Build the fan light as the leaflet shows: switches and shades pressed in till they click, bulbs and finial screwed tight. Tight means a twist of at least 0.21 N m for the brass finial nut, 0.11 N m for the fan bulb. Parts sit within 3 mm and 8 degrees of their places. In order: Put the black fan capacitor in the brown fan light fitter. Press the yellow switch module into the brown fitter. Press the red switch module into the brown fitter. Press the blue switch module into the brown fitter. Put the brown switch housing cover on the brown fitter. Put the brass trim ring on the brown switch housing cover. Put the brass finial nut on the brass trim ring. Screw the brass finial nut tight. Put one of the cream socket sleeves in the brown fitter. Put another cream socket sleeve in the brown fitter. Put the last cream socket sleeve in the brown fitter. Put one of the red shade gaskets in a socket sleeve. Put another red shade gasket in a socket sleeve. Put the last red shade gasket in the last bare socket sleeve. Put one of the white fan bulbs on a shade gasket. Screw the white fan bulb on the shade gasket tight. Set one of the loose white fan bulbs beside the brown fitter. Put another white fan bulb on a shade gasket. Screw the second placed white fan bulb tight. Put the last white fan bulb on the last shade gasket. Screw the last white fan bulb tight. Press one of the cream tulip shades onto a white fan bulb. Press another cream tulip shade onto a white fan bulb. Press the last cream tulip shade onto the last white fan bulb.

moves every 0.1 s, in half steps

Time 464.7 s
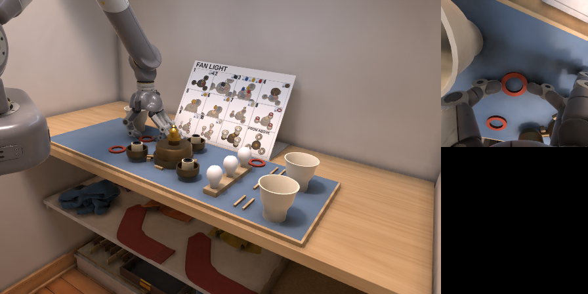C522 R438600519500600500596500472046t500464658i530622660m500533660r470620661e409458458

R501504498i500496503r500494505
hold
hold
hold
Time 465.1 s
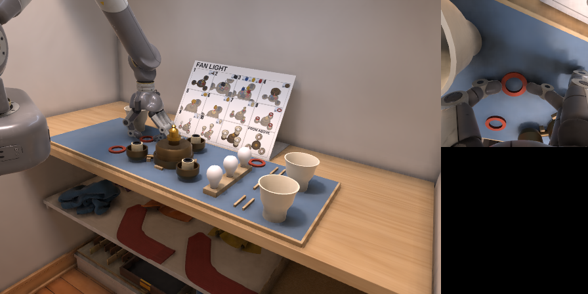C522 R439599519501600500596499472045t500464658i530617663m500532660r470618663e408458458

Rr500497502
Ri500501500
Rr500497502
Rr500495503
Ri500498501
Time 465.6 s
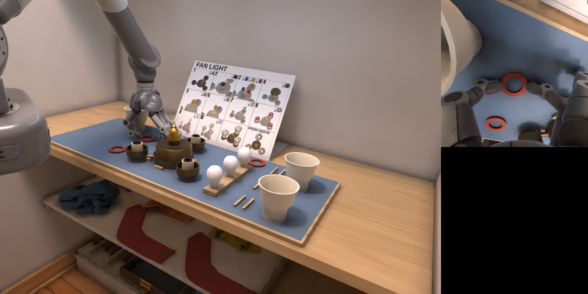C522 R439600519501600500596499472045t500464657i530619662m500532660r470618663e408458458

Ri500496503
R497500501i500495504
R497498501i500495504r500496503
R498496499
R498494499t500502500i500498502m500497500
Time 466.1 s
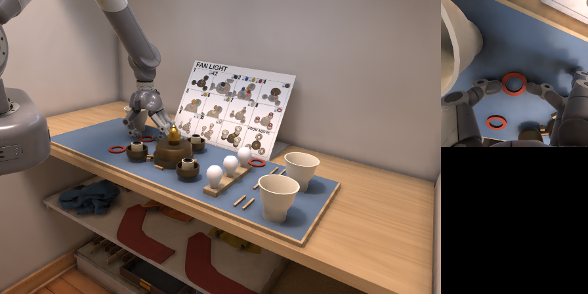C522 R438599519501600500596499472043t500465657i530616664m500531659r470615664e408458458

R500490500i500498501
R503470499i500500499
R509444495502500501500t500503500i500502499m500497499
R526424486505498498500i500499500m500497499
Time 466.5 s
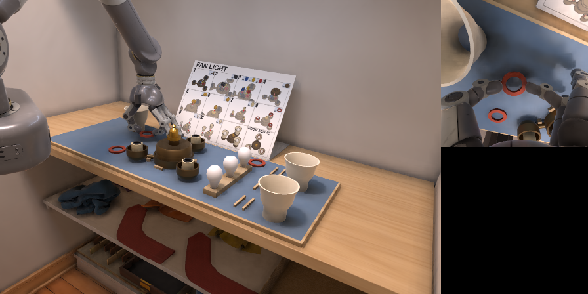C522 R439592518500600501596500472042t500466658i530615665m500531660r470613666e408453455

R551412475512496499500
R577420463518494499500
R600444451521492498500
R608474446523492497500e568464439
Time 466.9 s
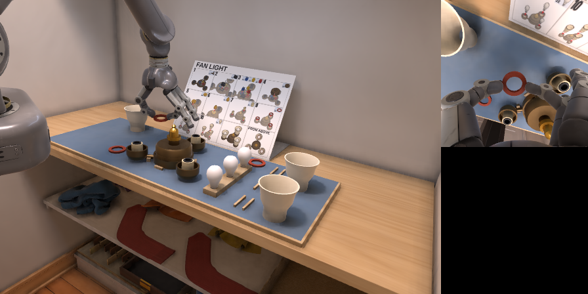C522 R455576511502599513597502477040t500467658i530612666m500530660r470613666e417439440

R608506446525494498500e569484455
R600526449522494499500e575502466
R584536457520494500500e587512465
R563534468515496500500
